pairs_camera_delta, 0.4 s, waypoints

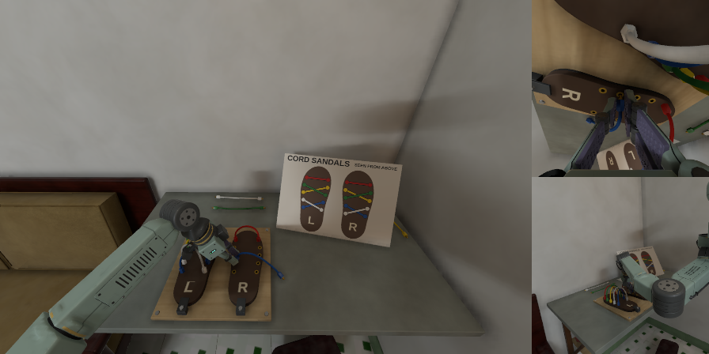R -106 254 622, 40 67 63, -39 -49 78, 12. Base. Camera 609, 0 -84 -54

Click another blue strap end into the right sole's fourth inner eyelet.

position x=-6 y=+5 z=+0 rotation rx=-0.1 ry=-0.1 rz=+0.1 grip=-12 | base forward=+0 left=+0 turn_left=+0.0
